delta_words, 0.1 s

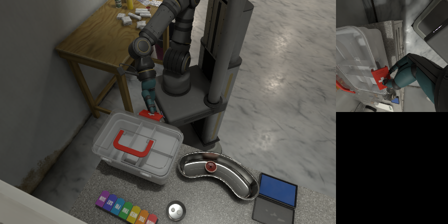R -55 590 428, 26 9 -96, 4 99 10, 11, tips 13 20 105, 14 49 105, 6 37 57. Camera 699, -1 80 59, 100 1 0

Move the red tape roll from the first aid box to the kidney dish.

R right 1 down 17 away 1 tipaway 3 tipright 1 open 22t500488499i499517499m500500502
